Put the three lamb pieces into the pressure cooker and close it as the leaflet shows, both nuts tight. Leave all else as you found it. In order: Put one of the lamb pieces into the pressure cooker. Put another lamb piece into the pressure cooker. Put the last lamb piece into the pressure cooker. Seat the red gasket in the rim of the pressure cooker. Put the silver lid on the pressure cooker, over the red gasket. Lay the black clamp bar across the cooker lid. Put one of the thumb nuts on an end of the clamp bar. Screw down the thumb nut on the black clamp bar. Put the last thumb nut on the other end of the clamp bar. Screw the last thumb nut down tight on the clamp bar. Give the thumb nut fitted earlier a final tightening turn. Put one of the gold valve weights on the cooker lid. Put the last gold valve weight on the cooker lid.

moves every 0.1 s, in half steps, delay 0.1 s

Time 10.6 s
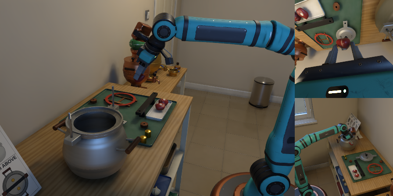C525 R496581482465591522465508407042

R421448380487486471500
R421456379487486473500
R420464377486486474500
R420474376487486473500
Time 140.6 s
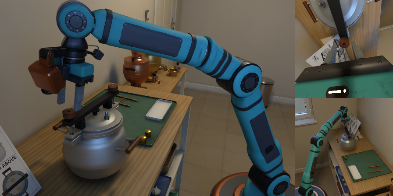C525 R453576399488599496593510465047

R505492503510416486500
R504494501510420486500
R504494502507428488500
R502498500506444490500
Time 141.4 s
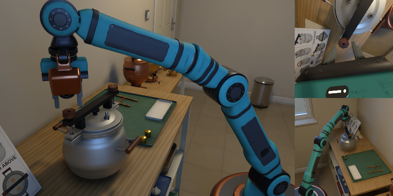C525 R453576399500600500595500531047

R504496501
hold
hold
hold
R504510501
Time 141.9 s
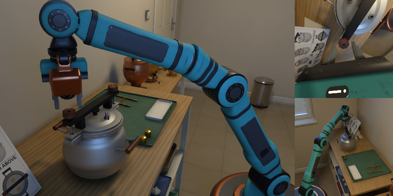C525 R453576399500600500595500532047

R502522501
R504530501
R504532501
R504528501
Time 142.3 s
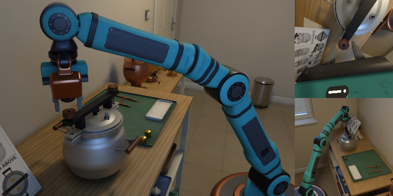C525 R453580399500600500595500532047

R504522501
R502514501
hold
hold
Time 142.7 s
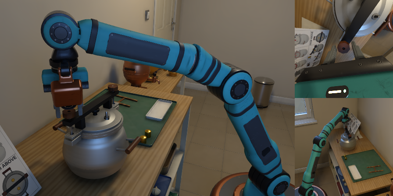C525 R453584399500600500595500532047

hold
R504498501500500500460
R504496501500500500460
R504496501500500500463
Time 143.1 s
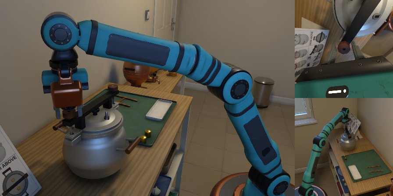C525 R453584399500600500595500532033

hold
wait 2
R503496503500546500500
R503496503500592500500
R503496503500634500500
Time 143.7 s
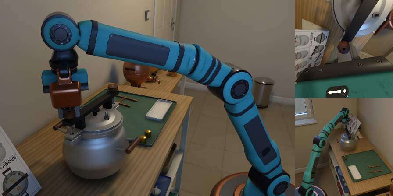C525 R453584399500600500599500516032

R504496503500650500500
R504496502500656500500
R502496501500656500500
R504496503500658500500
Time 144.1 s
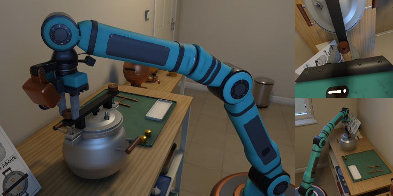C525 R453584399500600500580500440032

R504496502500658500500
R503496503500658500500
R504496502500658500500
R504496501500658500500
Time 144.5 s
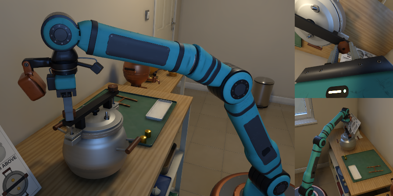C525 R453584399500600500509500400032

R504496502500658500500
R502496502500658500500
R503496503500658500500
R504496502500658500500
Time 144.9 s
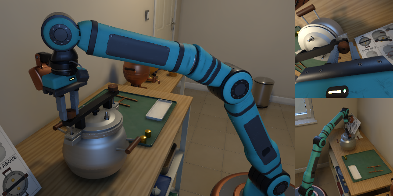C525 R453584399500600500432500427032

R503496503500658500500
R503496502500656500500
R504496502500656500500
R504496503500658500500
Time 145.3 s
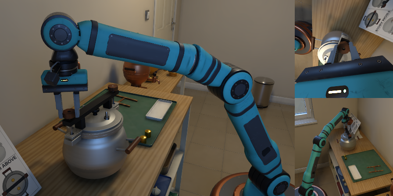C525 R453584399500600500400500501032

R504496502500650500500
R503494503500612500500
R503494503500566500500
hold
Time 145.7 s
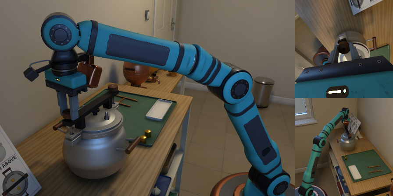C525 R453584399500600500422500563032

hold
hold
hold
R504494502500484500515
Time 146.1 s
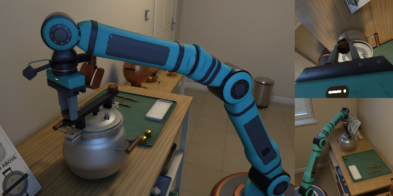C525 R453584399500600500425500566032

R504494502500464500500
R504494502500424500500
R501498502500388500500
R500500500500360500500
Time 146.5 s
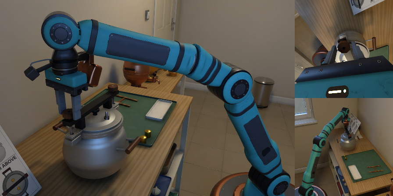C525 R453584399500600500409500541047

R503498501500348500500
R502496502500344502500
R504496502500344502500
R504496501500344502500
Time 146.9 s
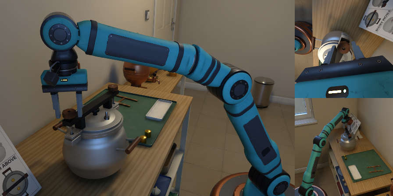C525 R453584399500600500408500462047

R504496502500344500500
R502498501500342500500
R501498501500342500500
R503498501500342500500
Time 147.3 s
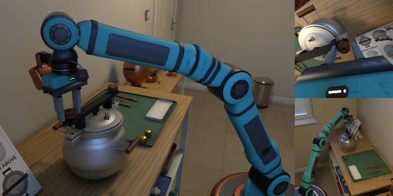C525 R453584399500600500466500406047

R503496501500344500500
R504496501500344500500
R504496502498344500500
R503496503498342499500
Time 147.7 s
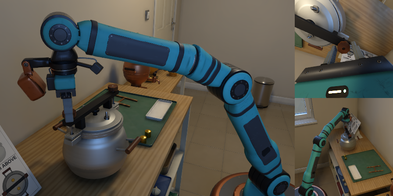C525 R453584399500600500547500412047

R504496502500342500500
R502496501500342500500
R503496500500344500500
R503496501500344500500
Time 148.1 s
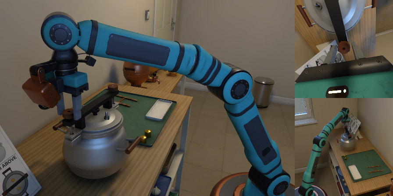C525 R453584399500600500597500476047

R502498501500344500500
R504498502500342500500
R504498503500350500500
R504498501500388500500
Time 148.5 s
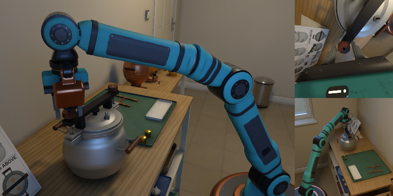C525 R453584399500600500583500555047

R502498501500438500460
R501498501500488500460
R501500501500528500460
R503500503500572500490
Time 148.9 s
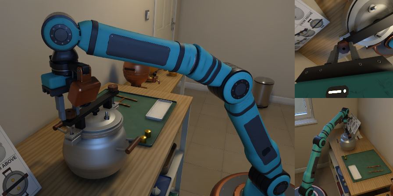C525 R453584399500600500569500572032

R503500503500610500490
R503500503500638500490
R503500502500652500500
R504500502500656500500
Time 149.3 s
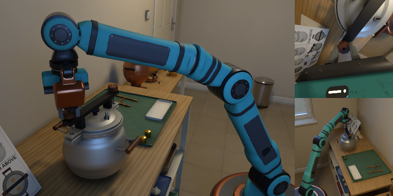C525 R453584399500600500598500518032

R504500503500658500500
R502498502500658500500
R502498501498660500500
R504498503498660501500
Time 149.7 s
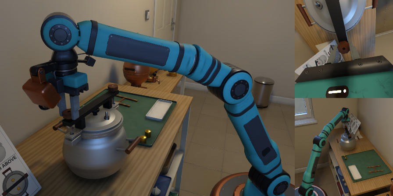C525 R453584399500600500580500440032

R504498502498658501500
R503498503500658500500
R504498502500658500500
R504498501500658500500
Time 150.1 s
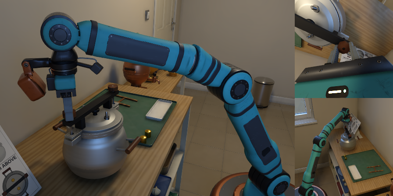C525 R453584399500600500508500400032

R504498502500658502500
R504498501500656502500
R503498501500656500500
R503498501500656500500
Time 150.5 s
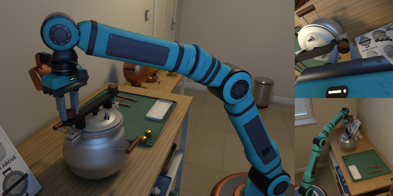C525 R453584399500600500432500427032

R504498502500658500500
R503498502500658500500
R504498502500658500500
R504498501500658500500
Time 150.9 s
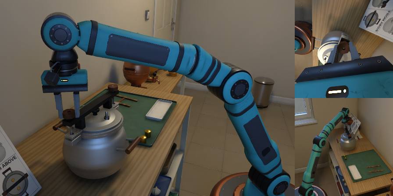C525 R453584399500600500400500502032

R502498502500650500500
R502498502500612500500
hold
hold
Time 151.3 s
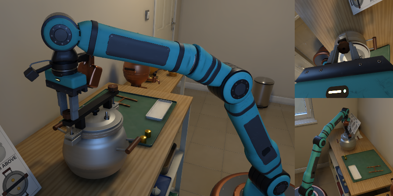C525 R453584399500600500422500563032

hold
hold
hold
R503498500500486500515
R503498500500464500500
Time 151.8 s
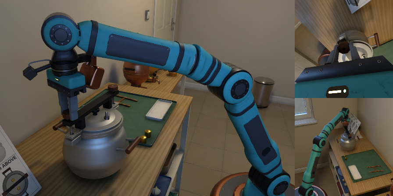C525 R453584399500600500424500565032

R503498500500424500500
R504496502501388502500
R504496502501362502500
R503496501501350502500
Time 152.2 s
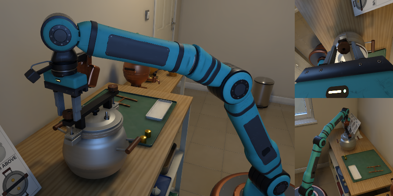C525 R453585399500600500405500531047

R502496502500346500500
R502496502500344500500
R504496503500344500500
R504496502500342500500
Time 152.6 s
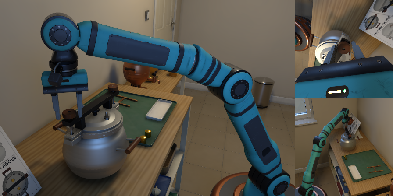C525 R453585399500600500412500452047

R504496501500342500500
R503496500500342500500
R503498501498344501500
R503496501498344501500
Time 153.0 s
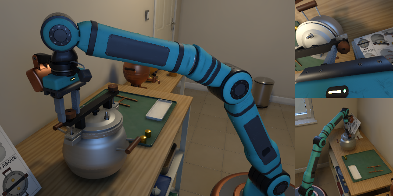C525 R453584399500600500476501403047

R503496504498344500500
R502496502500342500500
R503498503500342500500
R504498502500342500500
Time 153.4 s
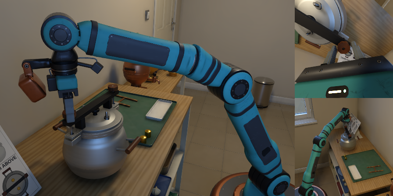C525 R453584399500600500556500417047

R504496501500342500500
R503496500500344500500
R503496501500344500500
R502496501500344500500
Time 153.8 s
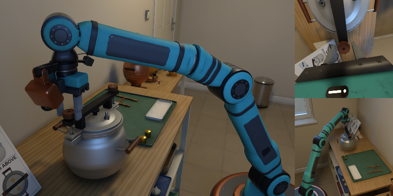C525 R453584399500600500599500486047

R502496502500342500500
R502496502500350500500
R502498501500388500500
R503498502500438500460
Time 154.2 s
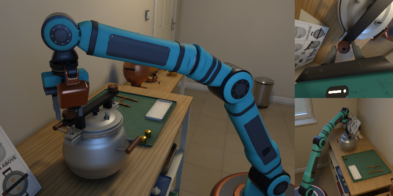C525 R453584399500600500578500563047

R504498501500488500460
R504498502500528500465
R503498500500572500500
R503498500500610500500
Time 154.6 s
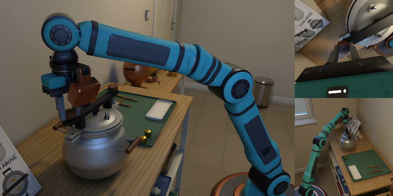C525 R453585399500600500572500570032

R503498503500638500500
R503498502500652500500
R504498501500656500500
R504498503500656500500
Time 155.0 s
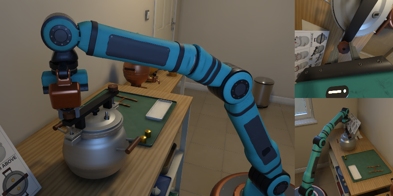C525 R453585399500600500600500507032

R502498502498656500500
R502498501498658500500
R503498501500658500500
R503498500500658500500
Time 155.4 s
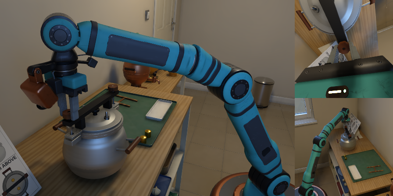C525 R453585399500600500572500431032

R504498501499658502500
R504498502499658502500
R504498501499658502500
R504498502500656500500
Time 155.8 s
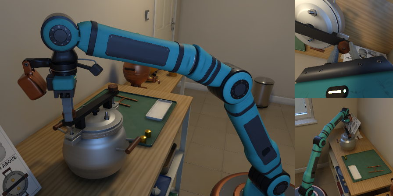C525 R453585399500600500497500400032

R502498502500656500500
R503498501500656500500
R503498501500658500500
R503498500500658500500
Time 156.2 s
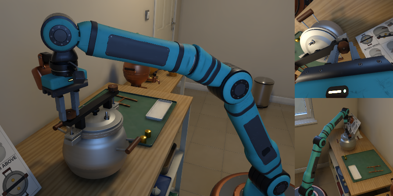C525 R453585399500600500424500434032

R503496502500658500500
R504496502500658500500
R504496501500658500500
R502496502500650500500
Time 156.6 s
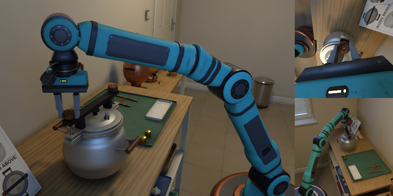C525 R453585399500600500401500512032

R502496501500612500500
hold
hold
hold
